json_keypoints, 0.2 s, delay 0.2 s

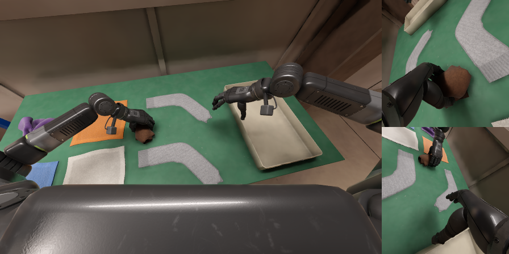R 374 -155 971, 0 1 -100, 44 90 1, 96, tips 15 -15 121, 21 107 124, 4 109 124, -13 109 120, -28 107 100. L 361 239 841, -5 14 -99, -29 94 15, 52, tips 15 -12 124, 21 -79 125, 4 -78 125, -12 -79 122, -28 -81 109. Base. Head 0 60. Camera 65 0 1406, 48 0 -88, 0 -100 0
{"right": {"points": [374.4, -156.2, 1091.0, 348.7, -207.2, 970.6, 399.9, -103.1, 971.5], "thumb": [15.4, -15.2, 121.4], "index": [20.7, 107.3, 123.6], "middle": [4.0, 109.2, 123.8], "ring": [-12.5, 109.3, 120.4], "little": [-27.9, 107.2, 100.3]}, "left": {"points": [367.0, 222.0, 959.4, 350.4, 273.0, 846.3, 371.5, 205.2, 835.4], "thumb": [15.0, -11.8, 124.5], "index": [20.7, -79.2, 125.4], "middle": [4.3, -78.2, 125.2], "ring": [-12.4, -78.9, 121.9], "little": [-27.5, -80.7, 109.1]}, "base": [0.0, 0.0, 0.000], "head": [0.000, 1.051]}

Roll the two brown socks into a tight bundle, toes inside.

{"right": {"points": [374.2, -155.9, 1091.2, 348.6, -207.0, 970.8, 399.7, -102.9, 971.6], "thumb": [16.0, -15.8, 121.1], "index": [20.9, 109.0, 122.6], "middle": [4.1, 108.9, 123.5], "ring": [-12.4, 109.1, 120.5], "little": [-27.8, 107.5, 100.7]}, "left": {"points": [366.0, 220.6, 958.5, 354.2, 257.4, 843.3, 365.5, 221.4, 837.0], "thumb": [16.9, -39.1, 119.5], "index": [20.7, -64.8, 123.4], "middle": [4.3, -69.8, 123.2], "ring": [-12.4, -72.8, 121.9], "little": [-27.5, -74.4, 109.0]}, "base": [-0.1, -0.2, 0.000]}
